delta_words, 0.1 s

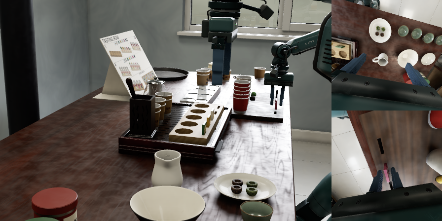R 455 433 1673, 0 100 0, -97 0 26, 24. L 123 175 911, 0 100 0, -26 0 -97, 110. Base. Camera 476, 1 27 96, 100 -2 0

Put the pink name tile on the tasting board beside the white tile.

R up 1 near 1 tipaway 0 L right 0 B500500500
